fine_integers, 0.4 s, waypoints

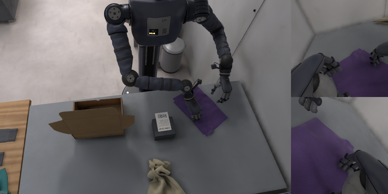R 478 187 19, 0 0 -100, 87 49 0, 61, tips 15 9 124, 21 84 125, 4 85 125, -13 85 122, -28 87 109. L 422 329 92, 20 -35 -91, -96 -26 -11, 52, tips 15 -13 124, 21 -81 125, 4 -80 125, -12 -80 122, -28 -83 109. Base. Camera 986 -212 1196, -49 9 -87, 14 99 3
47814,18658,1866,-15787,-27160,76,6075,1530,855,12407,2090,8406,12541,411,8455,12527,-1254,8470,12181,-2761,8687,10881,42239,32908,9243,23069,-18040,5724,5249,1525,-1317,12410,2079,-8086,12534,358,-8047,12538,-1246,-8043,12176,-2799,-8293,10947,0,0,0

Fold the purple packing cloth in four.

47776,18611,1238,-15789,-27164,58,6076,1519,920,12457,2087,8422,12541,414,8472,12530,-1251,8486,12182,-2753,8686,10882,42240,32898,9244,23069,-18043,5726,5229,1495,-1250,12412,2130,-8101,12526,360,-7971,12530,-1244,-8060,12178,-2793,-8311,10944,-2,1,4
